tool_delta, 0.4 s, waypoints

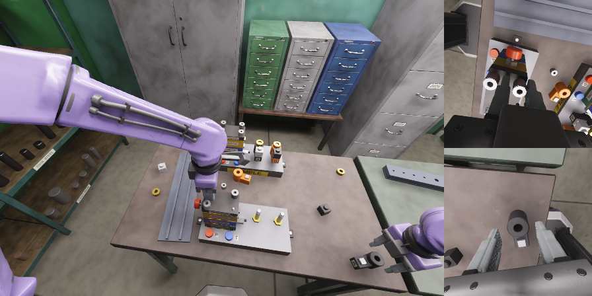R 458 594 123, 0 100 0, 12 0 -99, 54. L -35 474 262, 0 100 -1, 5 1 100, 26. Base. Camera 670, 0 74 67, 100 0 0

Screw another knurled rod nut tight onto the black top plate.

R500500500500500500500 L500503498499500422499 B500500500
